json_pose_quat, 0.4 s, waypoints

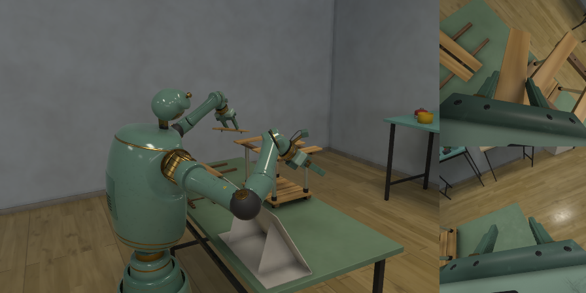R 552 -409 365, 78 -17 -60, -21 -98 1, 66. L 620 423 350, 49 16 -86, 52 -85 14, 57. Base. Camera -276 -1424 828, 39 88 -28, 91 -41 -4
{"right": {"position": [0.552, -0.409, 0.365], "rotation": [0.051, 0.889, -0.092, 0.445], "gripper": 0.066}, "left": {"position": [0.620, 0.423, 0.350], "rotation": [0.006, -0.923, -0.277, -0.266], "gripper": 0.057}, "base": [0.000, 0.000, 0.000]}

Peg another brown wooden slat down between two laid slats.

{"right": {"rotation": [0.050, 0.889, -0.091, 0.446]}, "left": {"position": [0.686, 0.287, 0.367], "rotation": [-0.003, -0.935, -0.136, -0.327], "gripper": 0.047}}
